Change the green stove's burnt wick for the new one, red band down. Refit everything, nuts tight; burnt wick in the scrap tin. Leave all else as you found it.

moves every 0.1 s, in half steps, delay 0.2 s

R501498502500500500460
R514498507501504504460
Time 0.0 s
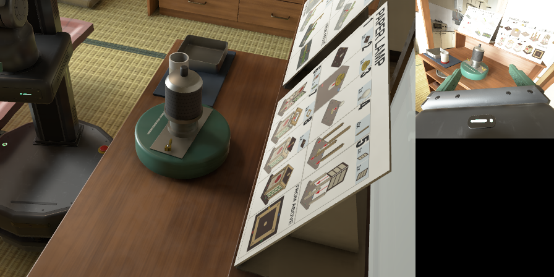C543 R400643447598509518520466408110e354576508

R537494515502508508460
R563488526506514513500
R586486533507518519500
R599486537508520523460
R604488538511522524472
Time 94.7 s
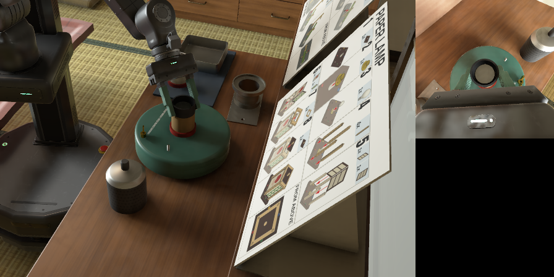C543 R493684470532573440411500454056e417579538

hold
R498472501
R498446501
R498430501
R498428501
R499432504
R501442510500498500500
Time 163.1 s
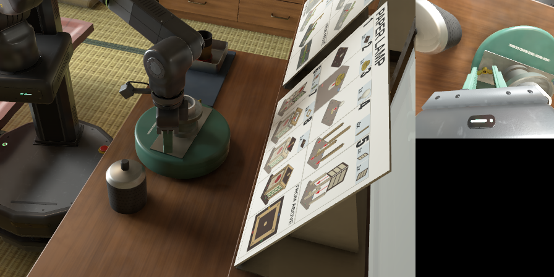C543 R483695453500600500496500600033e427597515

R498500501
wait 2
R498500501501550502500
R498500501500600500500
R498500501500618500500
R498500501500620500500
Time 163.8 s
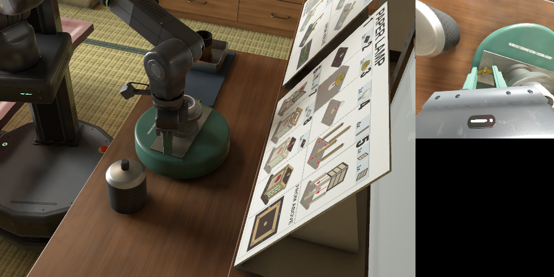C543 R483696453500600500521500598033e427598515

R498500501500620500500
R498500501500620500500
R498500501500618500500
R498500501500618500500
R498500501500620500500
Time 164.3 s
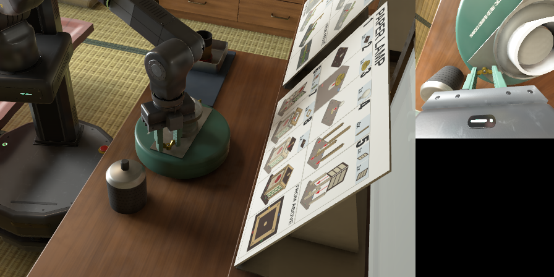C543 R483696453500600500597500523033e427598515

R498500499500620500500
R496500499500618500500
R496500499500610500510
R496500501500570500506
R496500501500526500500
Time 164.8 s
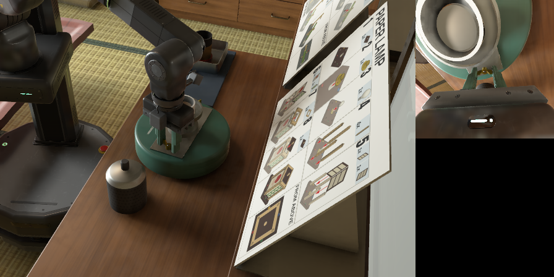C543 R484696453500600500564500423033e427598515

hold
hold
hold
R501496502498490501500
R501498502498450501500
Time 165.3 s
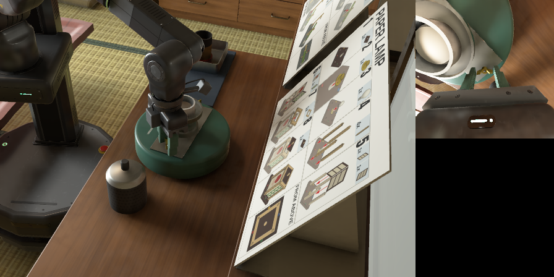C543 R483696453500600500546500411039e427598515

R499498502500406500500
R496498501500386500500
R498498501500382500500
R498498501500380500500
R499498502500380500500
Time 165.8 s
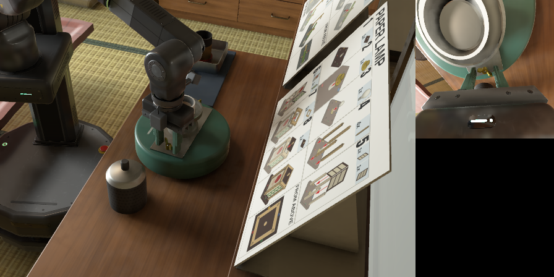C543 R483696453500600500593500462039e427598515

R499498502500382500500
R499498502500382500500
R498498501500380500500
R498496501500380500500
R499498502500382500500
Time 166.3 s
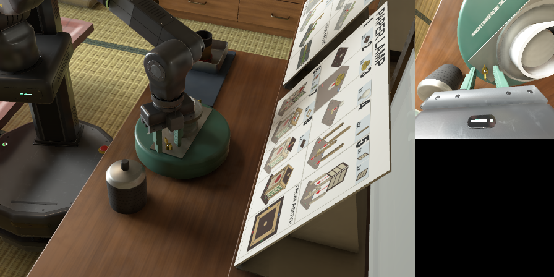C543 R483696453500600500574500567039e427598515

R499498502500382500500
R499498502500382500500
R498498501500390500485
R498498501500430500500
hold
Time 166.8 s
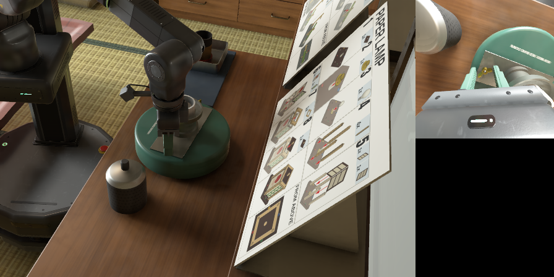C543 R483696453500600501473499596039e427598515

R499498502498496501500
R499498502498508501500
R499498502499550498500
R499498502499594498500
R498498501500614500500
